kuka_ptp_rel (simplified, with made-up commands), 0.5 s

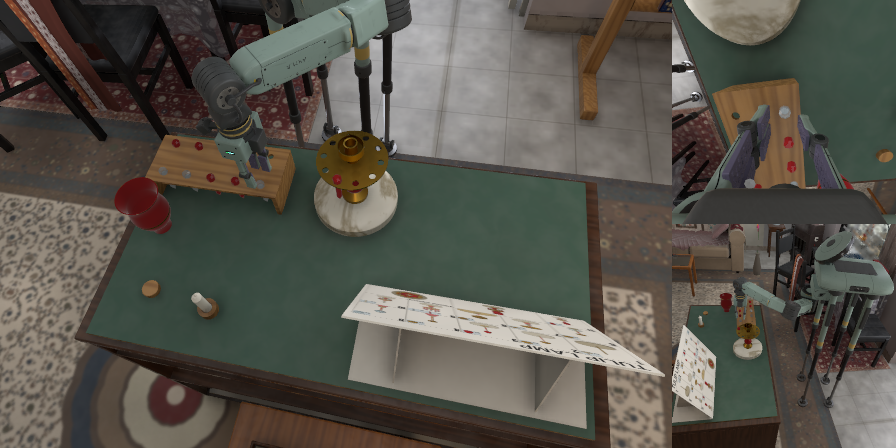R joints -70 111 81 101 67 94 53, 689 129 137, 0 0 -100, 100 5 0, 36. Torso joints 609. Base. Camera 1116 559 920, -41 -25 -88, -37 92 -9

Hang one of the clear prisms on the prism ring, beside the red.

PTP_REL {A1 0.33, A2 -1.47, A3 2.20, A4 1.41, A5 2.07, A6 -1.74, A7 -0.77}
